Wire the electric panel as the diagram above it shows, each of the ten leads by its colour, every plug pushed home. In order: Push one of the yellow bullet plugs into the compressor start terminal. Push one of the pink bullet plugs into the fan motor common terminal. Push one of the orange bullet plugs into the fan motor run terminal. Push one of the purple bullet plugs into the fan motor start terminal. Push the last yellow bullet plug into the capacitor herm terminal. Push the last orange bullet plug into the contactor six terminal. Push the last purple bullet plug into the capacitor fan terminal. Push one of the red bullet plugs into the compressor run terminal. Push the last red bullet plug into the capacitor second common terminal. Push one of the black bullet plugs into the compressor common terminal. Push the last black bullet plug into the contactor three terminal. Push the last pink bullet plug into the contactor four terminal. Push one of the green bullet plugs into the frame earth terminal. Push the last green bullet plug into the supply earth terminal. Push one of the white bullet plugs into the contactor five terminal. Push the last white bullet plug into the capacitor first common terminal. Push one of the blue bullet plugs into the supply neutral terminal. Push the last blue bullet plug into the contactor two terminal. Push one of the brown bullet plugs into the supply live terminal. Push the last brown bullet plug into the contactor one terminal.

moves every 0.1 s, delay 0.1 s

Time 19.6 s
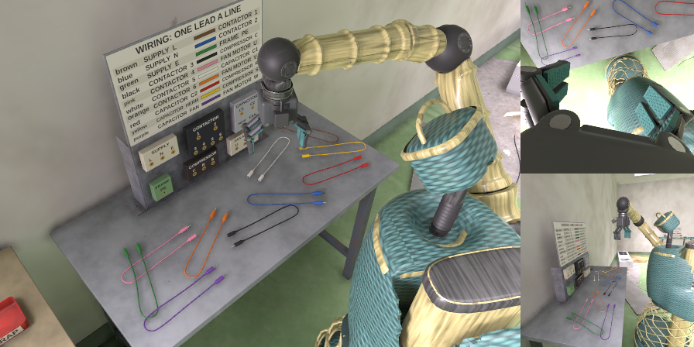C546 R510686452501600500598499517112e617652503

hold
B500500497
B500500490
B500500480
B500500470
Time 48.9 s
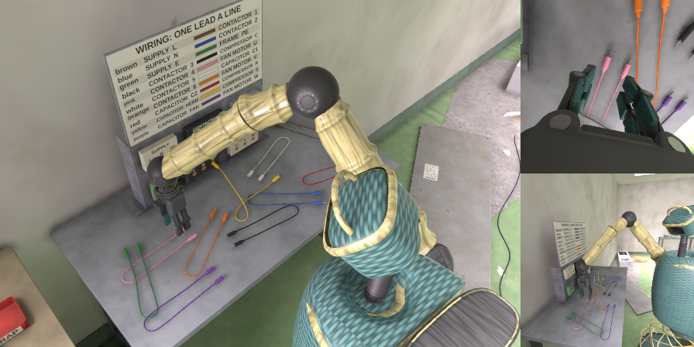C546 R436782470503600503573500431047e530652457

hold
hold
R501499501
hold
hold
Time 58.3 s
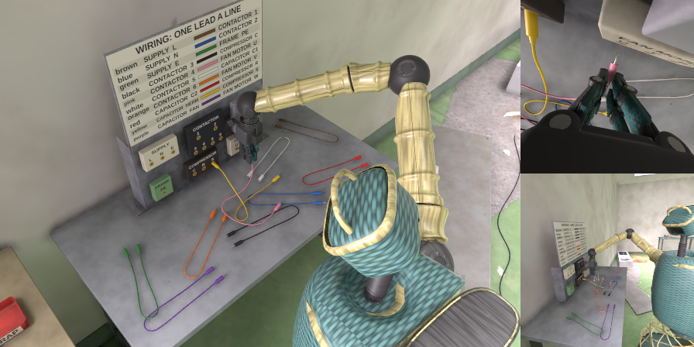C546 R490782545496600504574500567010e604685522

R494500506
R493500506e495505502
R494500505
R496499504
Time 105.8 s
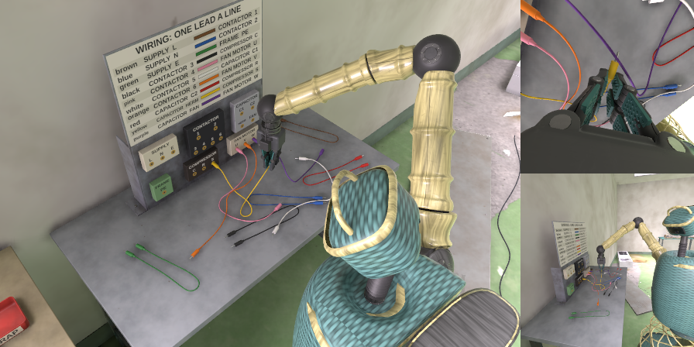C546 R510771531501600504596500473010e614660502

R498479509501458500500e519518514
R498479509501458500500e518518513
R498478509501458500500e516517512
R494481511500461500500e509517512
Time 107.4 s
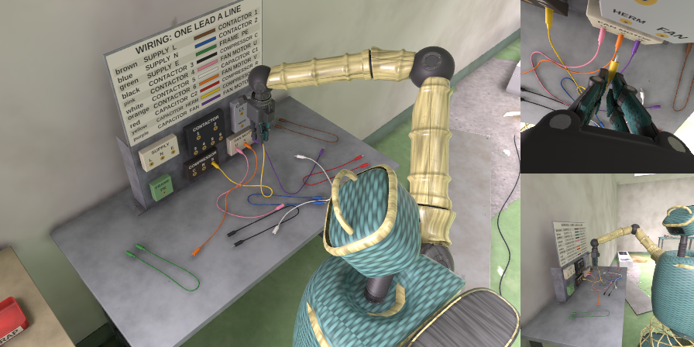C546 R500760545497600504574500567010e616673513

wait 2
R493500505
R487500510
R487501510
R491500508
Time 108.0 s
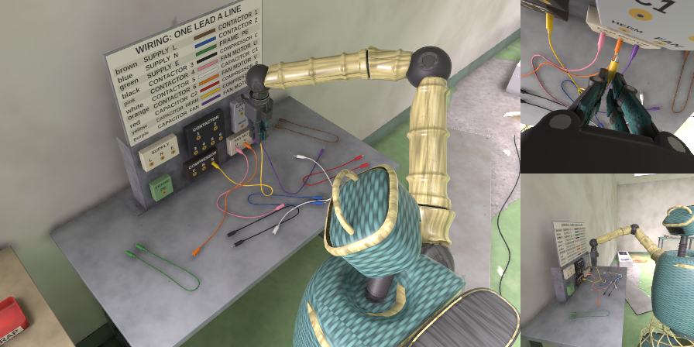C546 R497760548497600504574500567010e611674514

R494499506501500501500
R494499506
R493500506e495505503
R493500505
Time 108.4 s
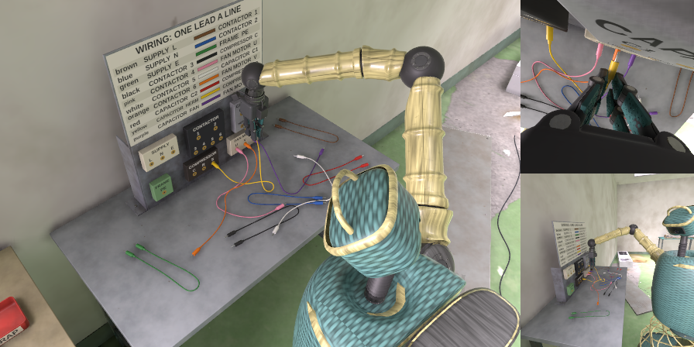C546 R494760551497600504574500567010e608674515

R496500503
hold
hold
R498500502503500504500
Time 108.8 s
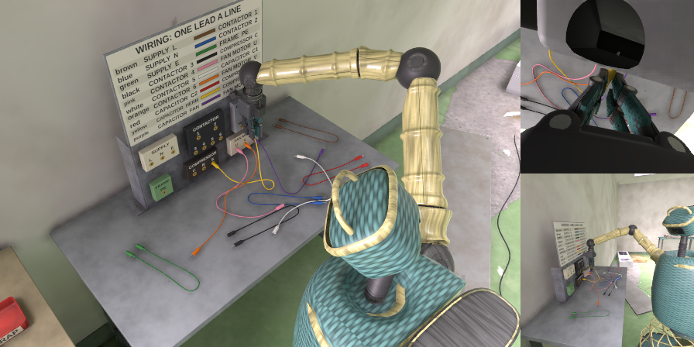C546 R493760552497600504574499567010e607675515

R497500502506500506500
R497499502507499506500
R495499504506499506500
R492498506
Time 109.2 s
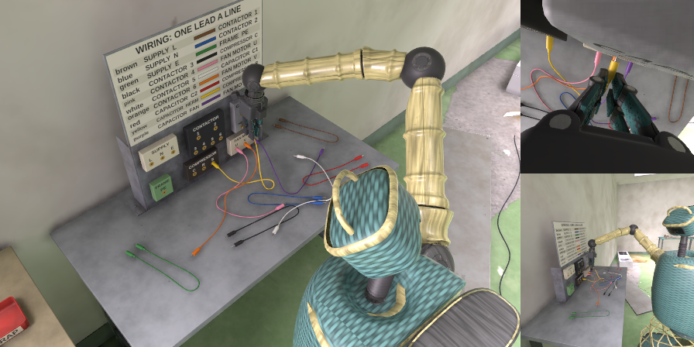C546 R493760552491599511574499567010e611674514

R491498508
R491499508
hold
R494499504502500502500
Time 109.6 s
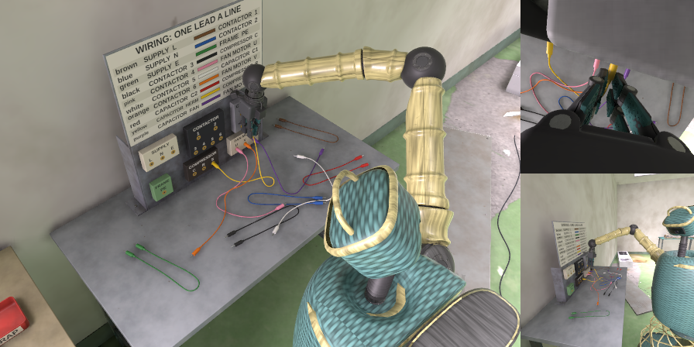C546 R492760554490599512574500567010e610674515

hold
hold
R497499501
R499500499
R500499498
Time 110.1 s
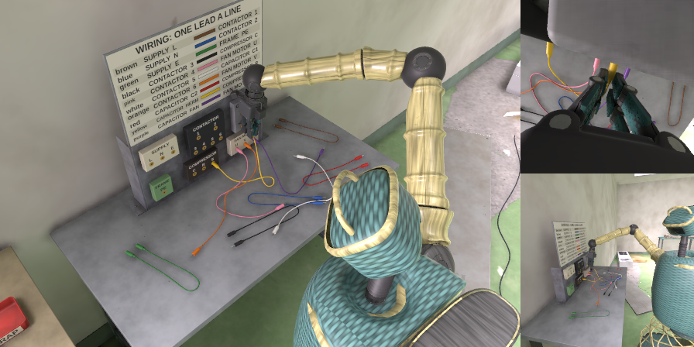C546 R492760554489599513574500567010e611674514

hold
R500499499
hold
R500499498500500500510
hold
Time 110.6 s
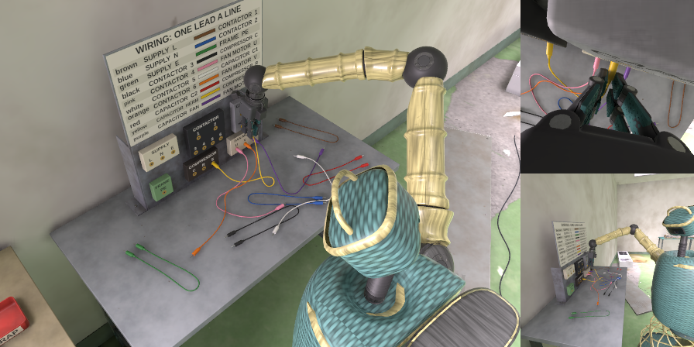C546 R492760553488598513574500567018e611673514

hold
R500499500
R500498500
R503489497e506499499
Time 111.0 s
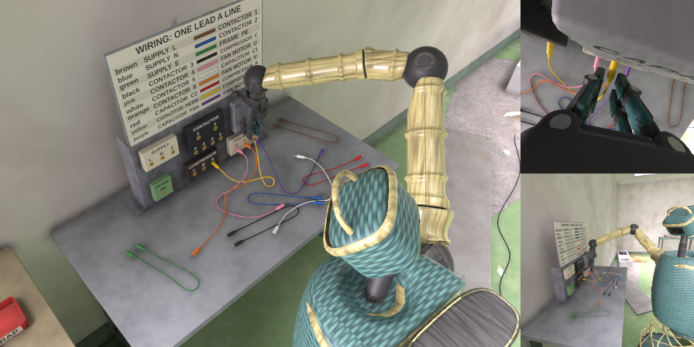C546 R492760553488598513574500567020e611673514

R508479491e513495496
R520479477500499500500e525491491
R527486462500497500528e533491488
R516497450500489499500e524496492
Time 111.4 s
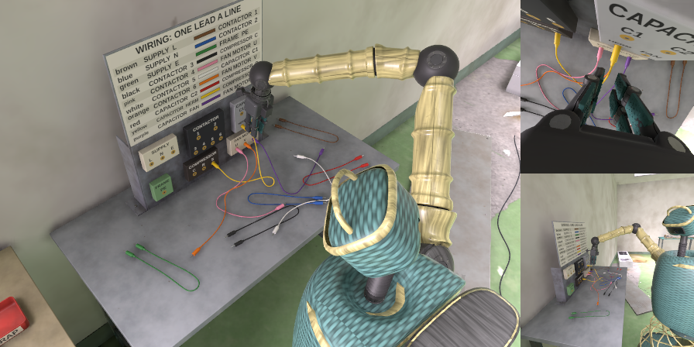C546 R499753544488598513573500568024e621670510

R498507444499479498500
R480516445498472497500
R471520448498469497500e473506510
R468521449498467497500e465509512
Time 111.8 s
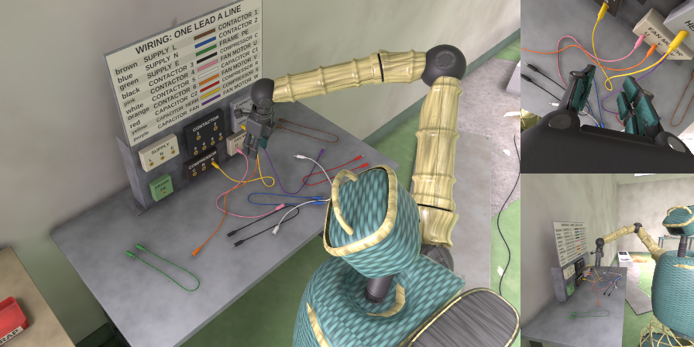C546 R492759518487599506537499593048e617671511

R467522449498467497500e461509511
R466521448499467498500e457509509
R465521448499467498500e453509507
R465521448499467498500e449511505
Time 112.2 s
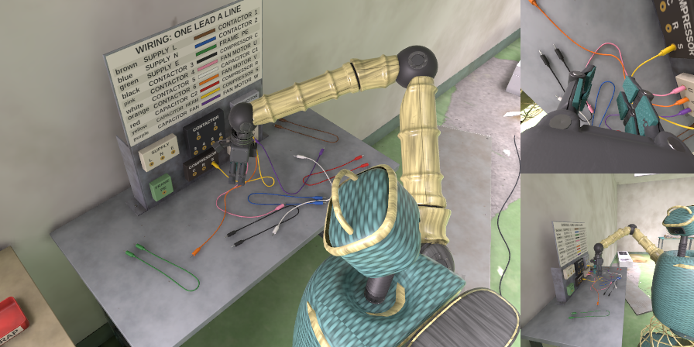C546 R479767499490599501495499600048e599674515

R465521448500467498500e447512503
R466521448500467498500e446512500
R466521449500468498500e444513497
R466521450501468498500e444515495
